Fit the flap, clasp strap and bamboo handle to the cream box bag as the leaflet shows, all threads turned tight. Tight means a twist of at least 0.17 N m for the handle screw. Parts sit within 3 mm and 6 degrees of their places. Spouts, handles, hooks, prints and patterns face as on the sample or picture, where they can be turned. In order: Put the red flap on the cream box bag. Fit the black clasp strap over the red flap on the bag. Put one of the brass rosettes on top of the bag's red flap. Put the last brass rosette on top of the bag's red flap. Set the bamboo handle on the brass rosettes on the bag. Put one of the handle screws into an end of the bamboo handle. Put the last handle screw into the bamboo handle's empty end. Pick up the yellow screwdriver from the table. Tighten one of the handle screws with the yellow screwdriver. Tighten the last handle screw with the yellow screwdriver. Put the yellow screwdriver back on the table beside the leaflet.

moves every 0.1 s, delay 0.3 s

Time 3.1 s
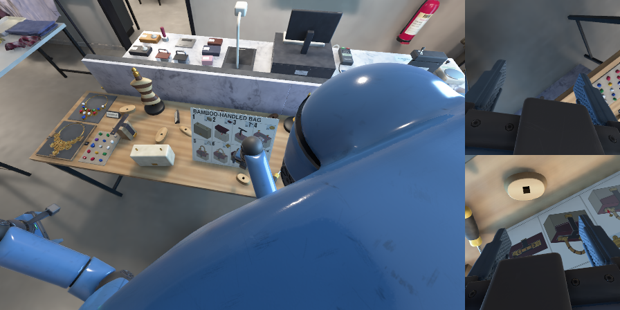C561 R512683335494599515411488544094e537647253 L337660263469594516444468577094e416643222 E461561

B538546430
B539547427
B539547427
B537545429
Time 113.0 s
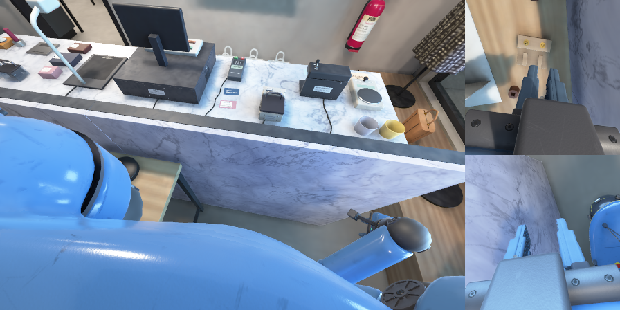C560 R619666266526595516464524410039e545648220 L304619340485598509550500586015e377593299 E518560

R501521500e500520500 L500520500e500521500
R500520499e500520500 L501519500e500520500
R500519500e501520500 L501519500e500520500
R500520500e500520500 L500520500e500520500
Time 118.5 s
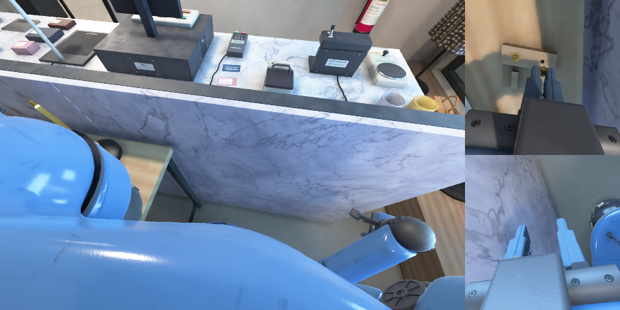C560 R619664266526595516464524410039e546649221 L303619341489599506548500587007e375587301 E518560

R500475500e503480502 L500475500e500478501
R500475500e503480502 L500475500e500478501
R500479500e501480500 L500478500e500480500
R500481500e500480500 L500481499e500481500
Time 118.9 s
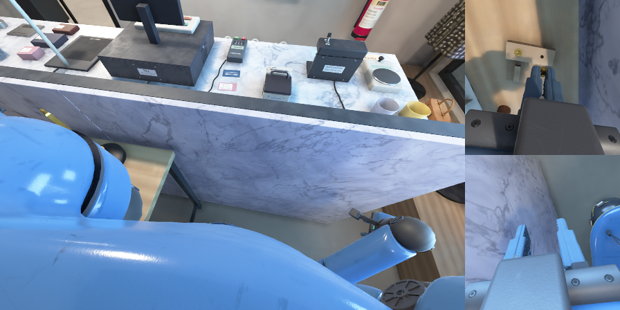C560 R619663266526595516464524410039e547648221 L303618341489599506548499587007e375586301 E518560

R500480500e500480500 L500481499e500481500
R500481499e499480500 L500481500e501481500
R500480499e500480500 L500480500e500481501
R500480500e500480500 L500480500e500481500
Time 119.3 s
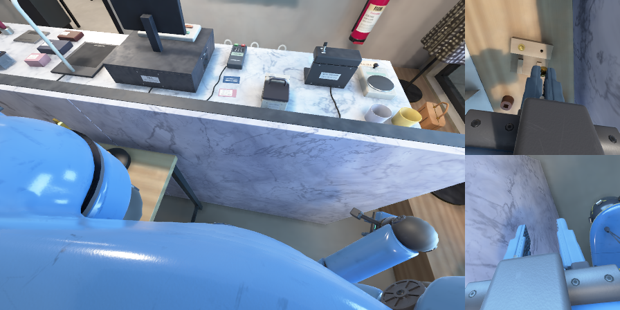C560 R619662266526595515464524410039e547649221 L303617341489599506548500587007e375586301 E518560

R500479500e500480500 L500479500e500480500
R500481500e500480500 L500480500e500481500
R500481500e500480500 L500481500e501481500
R500480500e500480500 L500480500e500481500
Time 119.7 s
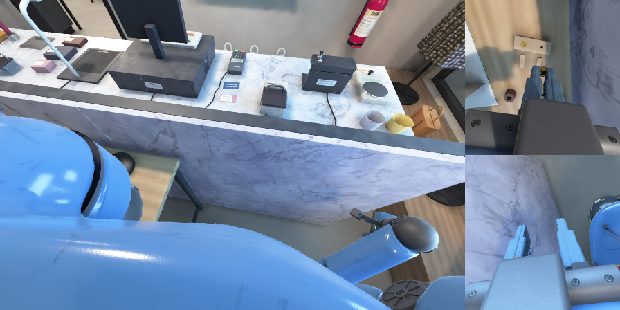C560 R619662266526595516464524410039e547649221 L303617341489599506548500587007e375586301 E518560

R500480500e500480500 L501480500e500481500
R501482500e499480500 L501481500e501481500
R501481500e499479500 L500481500e500480500
R500478500e500479500 L500478500e500479500
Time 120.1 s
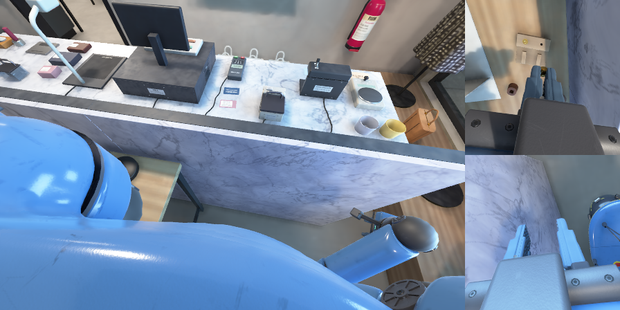C560 R619662266526595515464524410039e547649221 L303617341489599506548499587007e375586301 E518560

R500479500e500479500 L500478500e500479500
R500479500e500479500 L500479500e500479500
R500480500e499479500 L500479500e500480500
R500480500e500479500 L500479499e500480500
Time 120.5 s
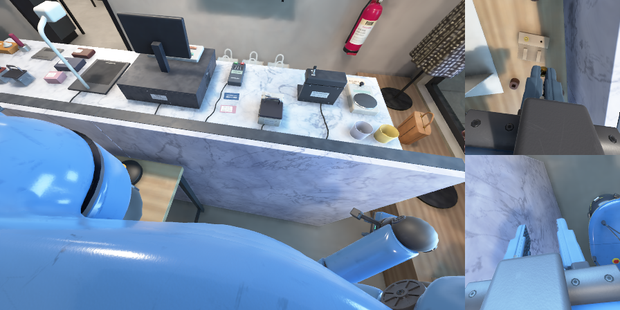C560 R619662266526595516464524410039e547648221 L303617341489599506548499587007e375585301 E518560

R500479499e500480500 L500480499e500480500
R500480499e500480500 L500480500e500480500
R500483500e498480499 L500482500e501481500
R500487500e496480498 L500486500e501484500
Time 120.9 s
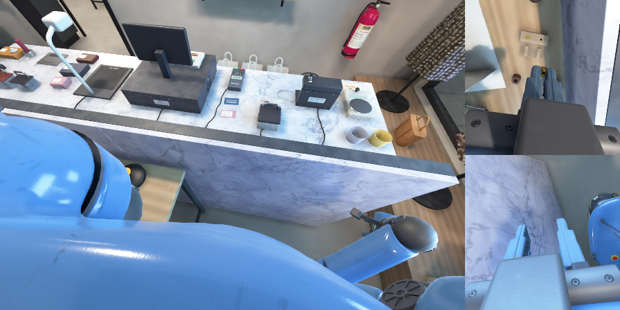C560 R619662266526595515464524410039e547648221 L303617341489599506548500587007e375586301 E518560

R500491500e497486498 L500492500e501490500
hold
L500499500
hold
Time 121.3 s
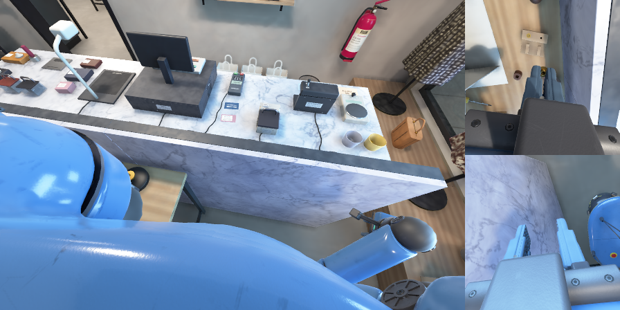C560 R619664266526595515464524410039e546649221 L303619341489599506548500587007e375587301 E518560

hold
hold
hold
B497499500
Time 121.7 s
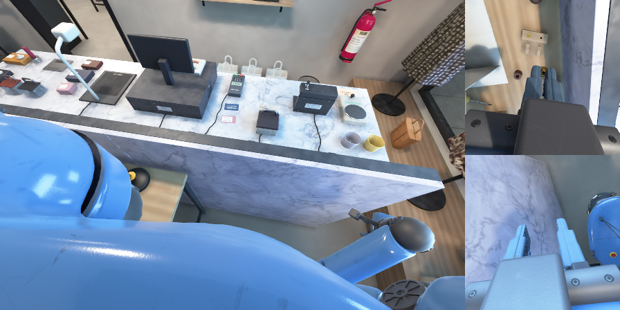C560 R619664266526595515464524410039e546649221 L303619341489599506548500587007e375587301 E518560

B490498500
B482496500
B474494500
B467491501
B460490501
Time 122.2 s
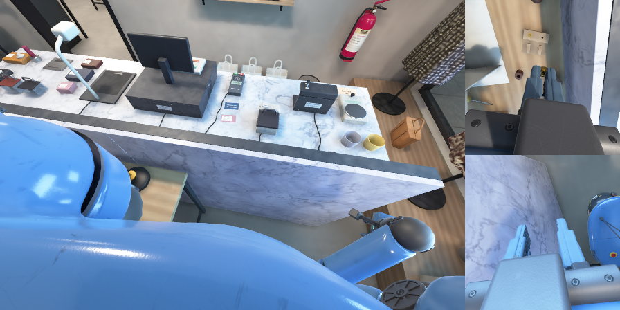C560 R619664265526595515464524410039e546649219 L303619341489599506548500587007e375587299 E518560

B455489500
B450488500
B445486501
B441485501
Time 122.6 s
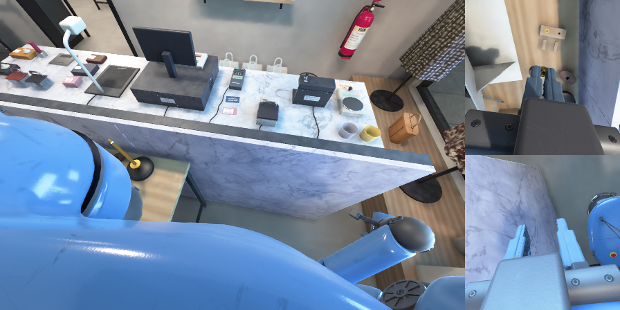C560 R619664266526595515464524410039e546649221 L303619341489599506548500587007e375587301 E518560

B437484500
B434484500
B432483501
B432483501
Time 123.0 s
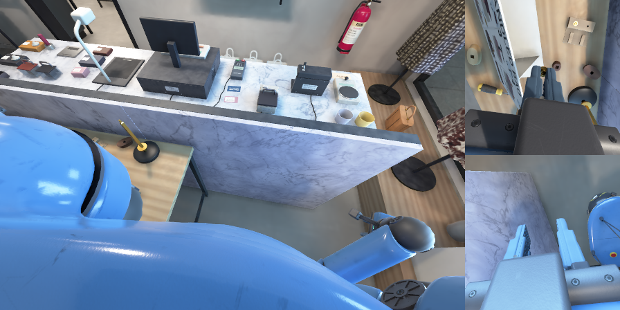C560 R619664266526595515464524410039e546649220 L303619341489599506548500587007e375587300 E518560

B432483501
B433483501
B435484501
B437484500
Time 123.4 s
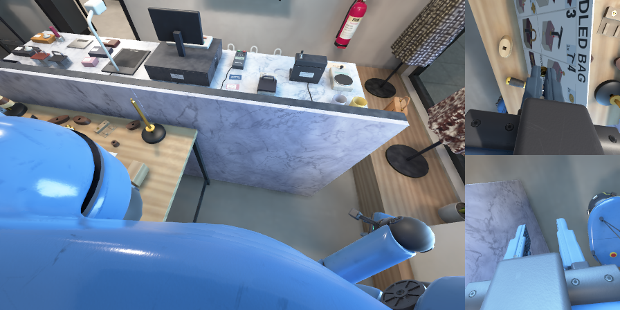C560 R619664266526595516464524410039e546649225 L303619341489599507548499587007e376587305 E518560

B440485500
B445486501
B450488501
B455489500
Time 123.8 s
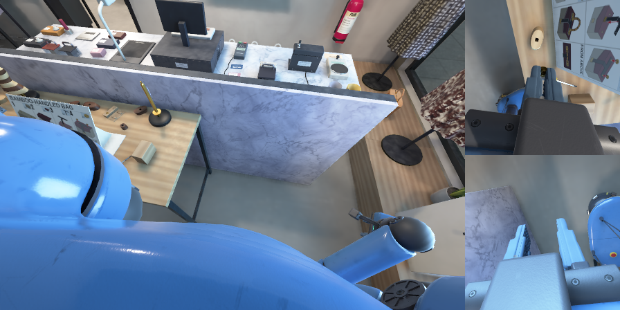C560 R619664266526595516464525410039e546649224 L303619341489599507548499587007e376587305 E518560

B461490500
B467492501
B474494501
B482495500
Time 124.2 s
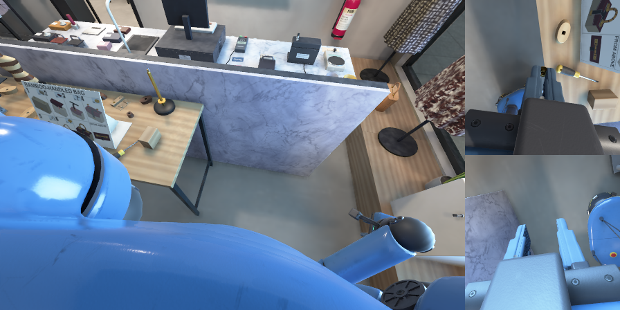C560 R619664266526595516464525410039e546649223 L303619341489599507548499587007e376587303 E518560

B490497500
hold
B500503500
B500507499
